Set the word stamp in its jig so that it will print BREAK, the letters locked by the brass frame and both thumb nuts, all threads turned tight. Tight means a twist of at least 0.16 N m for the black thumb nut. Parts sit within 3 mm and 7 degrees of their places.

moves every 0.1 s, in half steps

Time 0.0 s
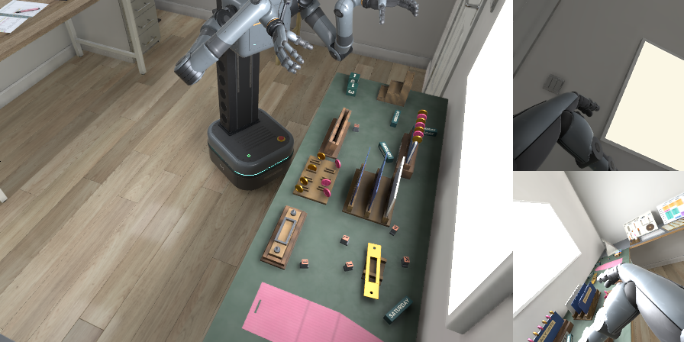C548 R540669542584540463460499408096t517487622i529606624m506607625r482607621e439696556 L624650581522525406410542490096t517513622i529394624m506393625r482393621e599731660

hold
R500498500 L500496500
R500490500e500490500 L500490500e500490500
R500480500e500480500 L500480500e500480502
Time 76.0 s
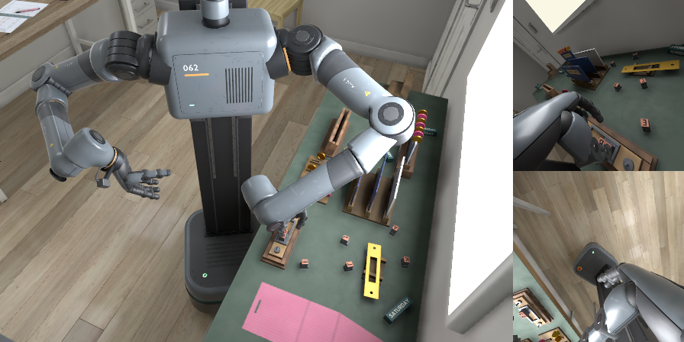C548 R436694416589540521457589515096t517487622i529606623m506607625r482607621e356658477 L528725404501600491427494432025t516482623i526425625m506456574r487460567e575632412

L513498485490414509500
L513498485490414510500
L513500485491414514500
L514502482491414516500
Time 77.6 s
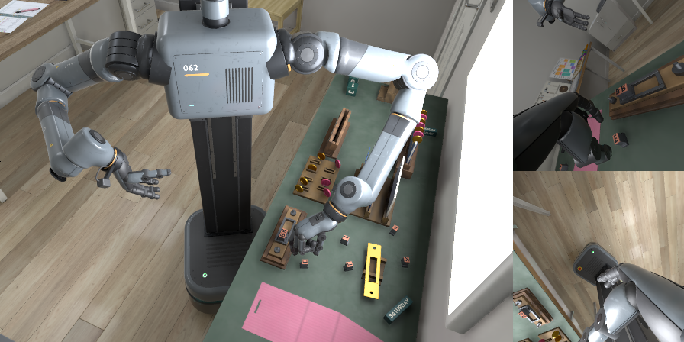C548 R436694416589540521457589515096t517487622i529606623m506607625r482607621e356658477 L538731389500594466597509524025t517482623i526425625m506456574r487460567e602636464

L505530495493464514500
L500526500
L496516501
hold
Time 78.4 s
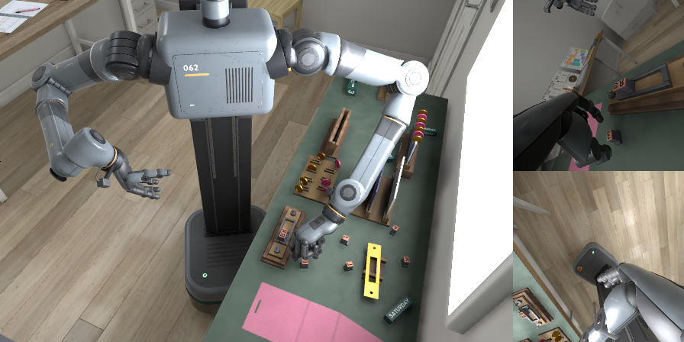C548 R436694416589540521457589515096t517487622i529606623m506607625r482607621e356658477 L538736388500593463593513533025t517482623i526425625m506456574r487460567e601644471

L498500498
hold
hold
hold
L500510500500498500500t500495500i499504500
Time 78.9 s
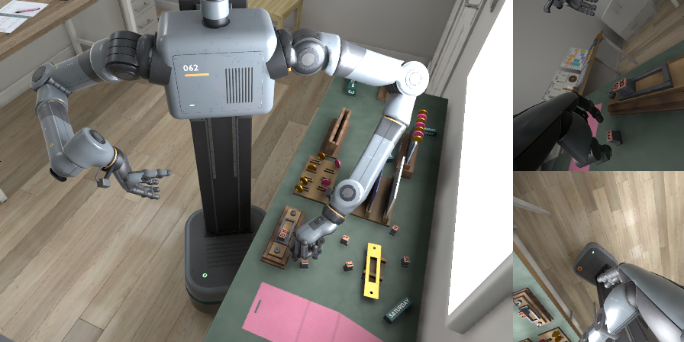C548 R436694416589540521457589515096t517487622i529606623m506607625r482607621e356658477 L538736388500593463594513533025t517482623i526425625m506456574r487460567e601644470

L500522500
L500524500500498500500t500495500i499504500
L500520502t500496500i499504500
L500514500t500496500i499504500
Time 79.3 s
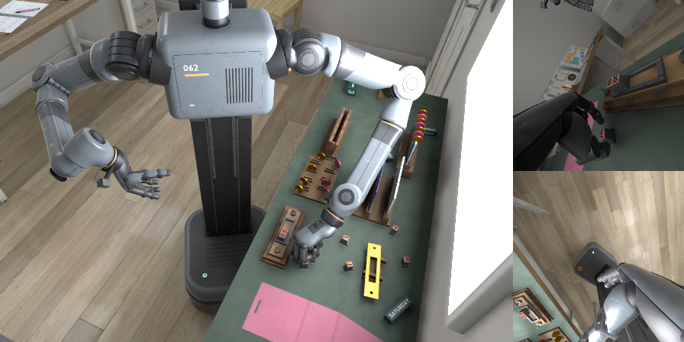C548 R436694416589540521457589515096t517487622i529606623m506607625r482607621e356658477 L538740388500593463593513534017t517477624i526430625m506456574r487460567e600649471

Lt500496500i499504500
L500502500t500496500i499504500
Lt500496500i499504500
Lt500496500i499504500
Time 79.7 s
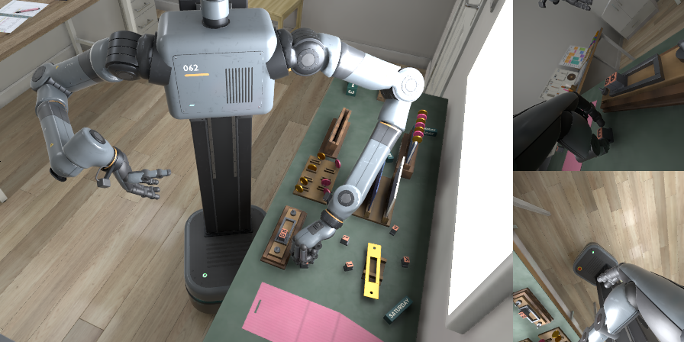C548 R436694416589540521457589515096t517487622i529606623m506607625r482607621e356658477 L538741388501593463593513534010t517472624i525435625m506456574r487460567e600649471

Lt500496500i499504500
Lt500496500i499505500
Lt500496500i499505500
Lt501497499i500503499
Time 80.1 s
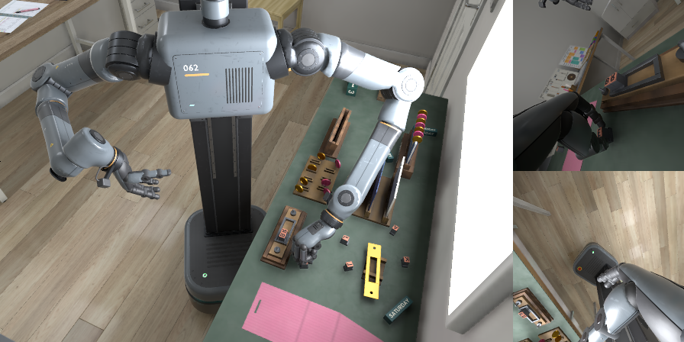C548 R436694416589540521457589515096t517487622i529606623m506607625r482607621e356658477 L538741388501593463593513534005t516469624i525439625m506456574r487460567e600649471

Lt501491497i499508497m500500498r500500498
L502500500t502485495i499513494m500500497r500500497
Lt502485495i499514494
Lt503485495i499515494m500500497r500500497
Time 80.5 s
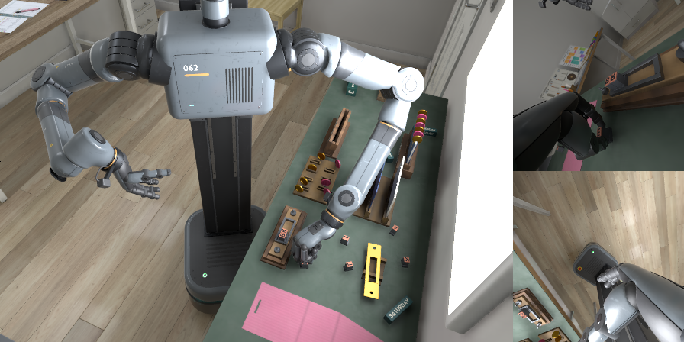C548 R436694416589540521457589515096t517487622i529606623m506607625r482607621e356658477 L538741388501593463593513534003t516467623i525440624m506456572r487460564e600649471

Lm500500497r500500497
Lm500500497r500500497
Lm500500497r500500497
L500494500
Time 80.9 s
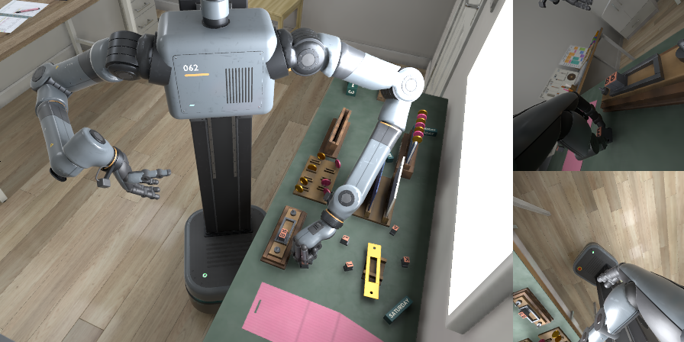C548 R436694416589540521457589515096t517487622i529606623m506607625r482607621e356658477 L538741388501593463593513534002t515467623i525440624m506456568r487460561e600649471

L500484500m500500497r500499497
L500470500
L500452500m500500497r500499498
L498436498502502498500
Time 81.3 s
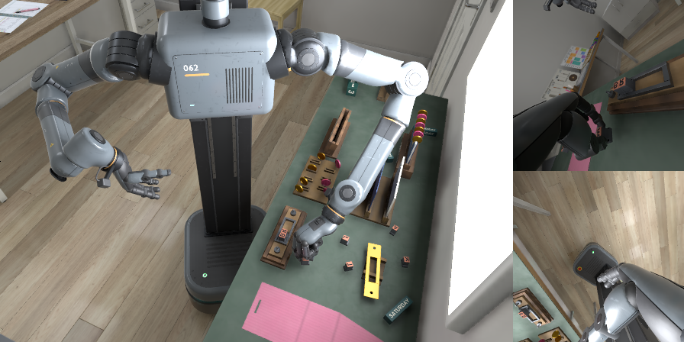C548 R436694416589540521457589515096t517487622i529606623m506607625r482607621e356658477 L538735388501593463593513534002t515467623i525440624m506456565r487459558e601643471

L494420493502508498500
L489420488503512495500m500499499r500499499
L484432485505514493500
L486450485502514491500
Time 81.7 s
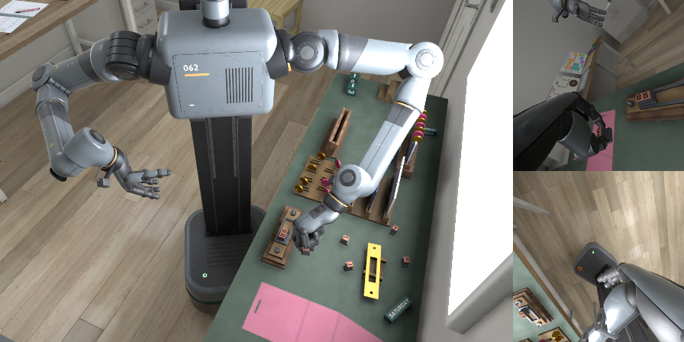C548 R436694416589540521457589515096t517487622i529606623m506607625r482607621e356658477 L536718386502594465596509528003t515467623i525440624m506455563r487458557e603626463

L489470486501514494500
L491486490502512498500
L497494497
hold
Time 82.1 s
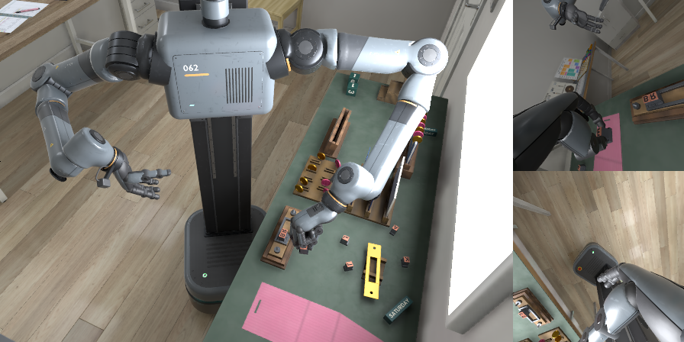C548 R436694416589540521457589515096t517487622i529606623m506607625r482607621e356658477 L535714384502594465598506520003t515467623i525440624m506455563r487458557e603623460

hold
hold
B496500500
B484500500
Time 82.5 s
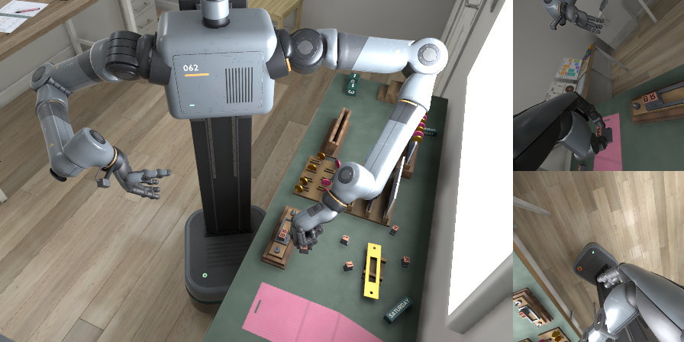C548 R436694416589540522457589515096t517487622i529606623m506607625r482607621e356658477 L535714384502594465598506521003t515467623i525440624m506455563r487458557e603623461

B469500498
Lt505486496r500499500 B456501491
B449501488
L495496507498500498500 B447502490
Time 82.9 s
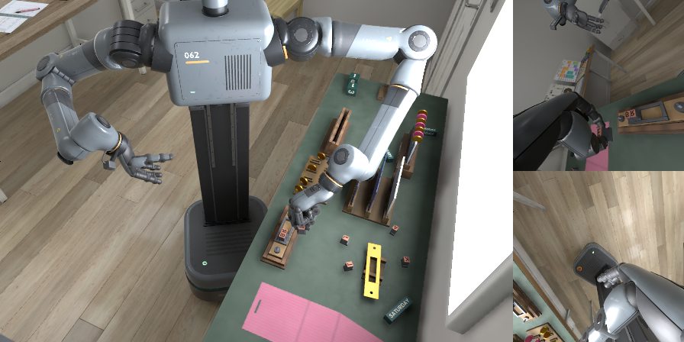C548 R434694434589540523457589514096t517487622i529606623m506607625r482607621e354658493 L534714403502594465597506522003t516467623i525440624m506455563r486457556e600623479

L498500498 B452502492
B462502493
B477502496
hold
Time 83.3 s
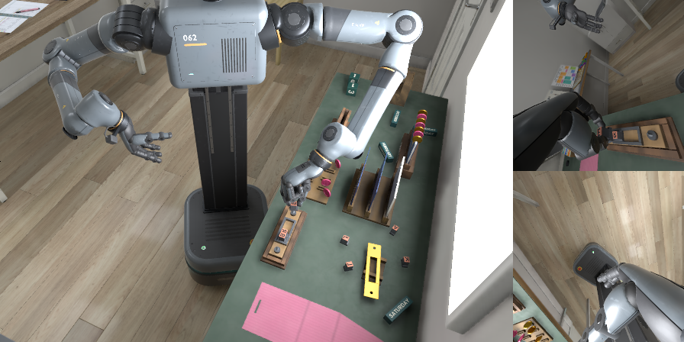C548 R431693452589540521457589514096t517487622i529606623m506607625r482607621e351658512 L530714419502593464598505520003t517467623i525440624m506455563r486457557e598623495

hold
hold
hold
hold
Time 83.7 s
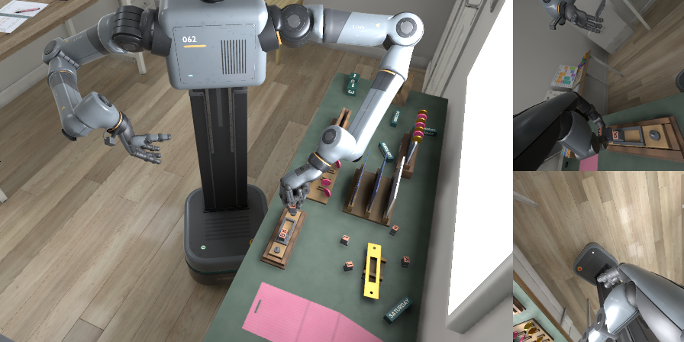C548 R431694450589540521457589515096t517487622i529606623m506607625r482607621e351658512 L529714417502594465598505520003t517467623i525440624m506455563r486457557e598623494

hold
hold
hold
hold
